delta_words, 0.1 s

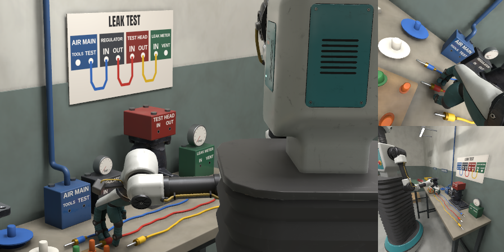R -181 596 1386, 0 100 0, -67 0 74, 30, tips 15 24 124, 24 69 125, 6 70 125, -10 40 66, -22 39 60. Base. Camera 1411, 0 22 97, 100 -1 0

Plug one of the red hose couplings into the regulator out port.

R down 2 tipaway 0 close 2t500503500i500497500m500497500r500500500l500500500 B500500500
